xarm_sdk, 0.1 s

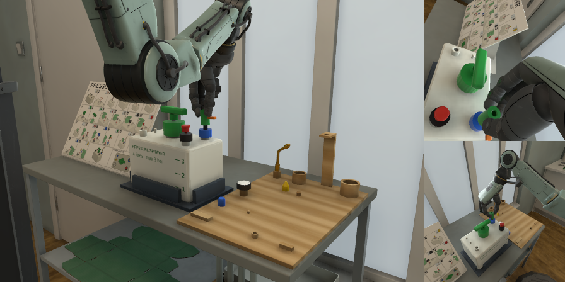R 210 491 229, 4 -13 -99, -52 85 -13, 13, tips 19 40 148, 31 71 150, 7 72 150, -14 51 68. Base. Camera 301 -458 385, -7 97 -24, 100 7 -1
arm.set_servo_cartesian([210.3, 490.7, 228.9, -172.7, -1.9, -148.9])
arm.set_gripper_position(94)
arm.move_thumb(19.1, 40.0, 148.0)
arm.move_index(31.0, 71.4, 150.3)
arm.move_middle(7.2, 72.3, 149.9)
arm.move_ring(-13.5, 51.4, 68.2)
base.move(0.0, 0.0, 0.0)

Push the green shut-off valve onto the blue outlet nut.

arm.set_servo_cartesian([210.3, 489.7, 220.2, -172.5, -1.9, -149.0])
arm.set_gripper_position(0)
arm.move_thumb(23.2, 69.9, 136.3)
arm.move_index(28.0, 54.3, 143.3)
arm.move_middle(6.9, 56.9, 142.7)
arm.move_ring(-13.5, 51.8, 67.6)
